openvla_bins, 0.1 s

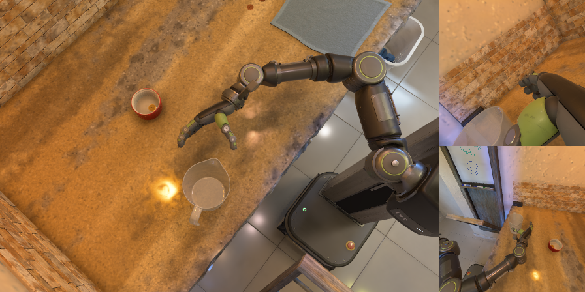R -32 0 847, -3 100 -9, -100 -2 1, 83, tips 16 -18 107, 25 116 100, 7 117 105, -12 117 100, -33 111 80. Camera 969, 0 -30 -96

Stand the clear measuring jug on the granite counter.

done
